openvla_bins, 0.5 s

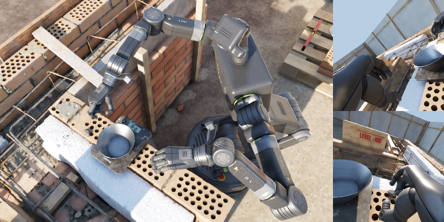R -264 24 1212, 1 88 48, -76 32 -56, 22, tips 17 23 106, 16 76 111, 6 43 74, -10 40 66, -21 39 59. L -16 177 1010, -54 47 70, 84 27 46, 34, tips 15 -23 124, 21 -71 125, 4 -71 125, -12 -71 121, -28 -74 109. Camera 1111, -2 -53 -85

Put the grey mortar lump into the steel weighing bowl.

92 151 136 139 187 124 24 127 129 128 129 120 122 128 128 127 128 128 127 128 128 128 128 128 128 128 128 128 90 128 128 128 128 128 128 128 128 128 128 128 128 128 128 128
